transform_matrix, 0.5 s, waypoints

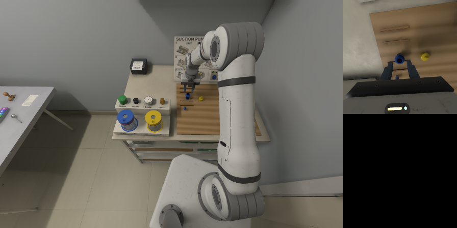R 577 270 85, -1 -1 -100, 30 -95 1, 38. Base. Head 20 57. Camera -11 174 717, 51 19 -84, 35 -94 0
matrix: 0.953 0.304 -0.008 0.577 0.304 -0.953 -0.009 0.270 -0.010 0.006 -1.000 0.085; gripper: 0.038
base: 0.000 0.000 0.000
head: 0.352 1.002

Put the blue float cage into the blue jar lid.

matrix: 0.953 0.304 -0.008 0.576 0.303 -0.953 -0.009 0.270 -0.011 0.006 -1.000 0.060
